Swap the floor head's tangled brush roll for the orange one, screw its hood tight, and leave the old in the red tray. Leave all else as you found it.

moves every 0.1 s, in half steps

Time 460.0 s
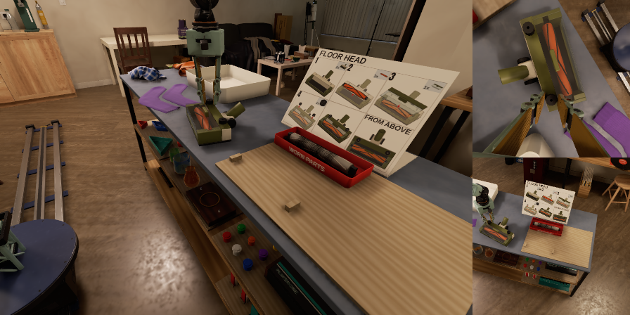C534 R479574470500600500400500504036e400407437

R500500500500422500500
R500500500500422500500
R500500500500420500500
R500500500500420500500
R500500500500420500500
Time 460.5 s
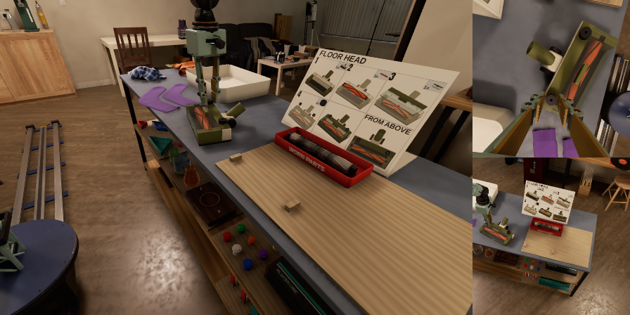C534 R479574470500600500426500433036e400407437

R500500500500422500500
R500500500500422500500
R500500500500420500500
R500500500500420500500
R500500500500422500500
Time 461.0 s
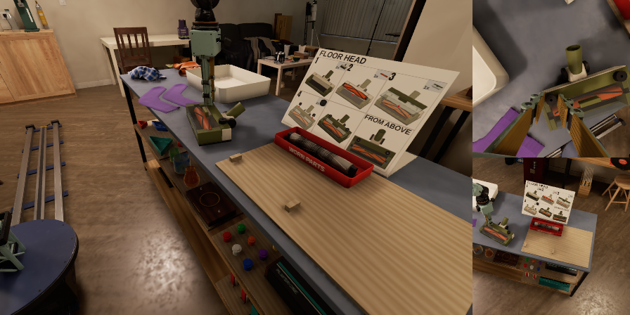C534 R479574470500600500494500400036e401407437

R500500500500436500480
R500502500500464500500
R500500500500486500500
hold
hold
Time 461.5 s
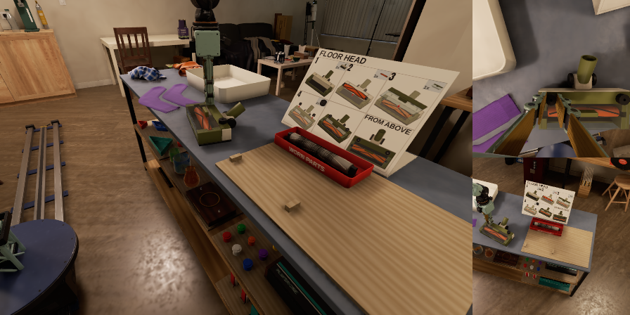C534 R479574470500600500519500402026e401407437

hold
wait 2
R500500500500534500500
R500500500500568500500
R500500500500580500500
R500500500502580499500
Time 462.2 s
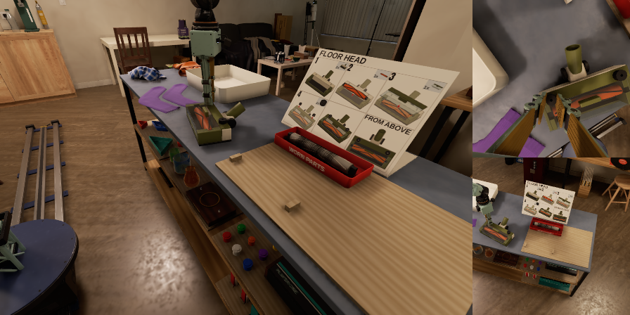C534 R479574470500600500477500403026e401407437

R500500500502580499500
R500500500500580500500
R500500500500580500500
R500500500500580500500
R500500500500580500500
